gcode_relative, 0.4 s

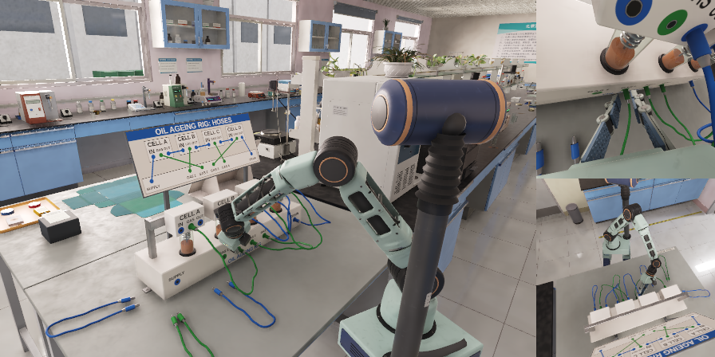R 534 273 89, 60 -32 -73, 30 -76 58, 24. Base. Camera -441 663 727, 83 -43 -34, -45 -89 2

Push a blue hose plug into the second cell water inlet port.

G91 G1 X-14.2 Y12.2 Z14.2 A14.9 B10.2 C-0.4 S30.4
